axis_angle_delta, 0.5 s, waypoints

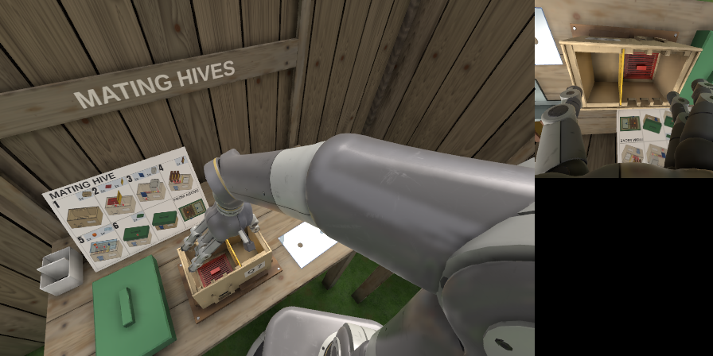R 300 323 989, 3 15 -99, -64 76 10, 150, tips 0 -86 178, 30 113 166, 0 88 179, -30 113 166. Base. Head 9 47. Camera 19 169 1566, 67 11 -73, 16 -99 0

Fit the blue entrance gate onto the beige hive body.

position: 1.1 -0.8 1.0; gripper: 13.6; thumb: 0.0 0.5 -0.2; index: 0.0 1.2 -0.9; middle: 0.0 -1.1 -0.1; ring: 0.0 1.1 -0.8
base: 0.0 0.0 0.0
head: 0.0 -0.1
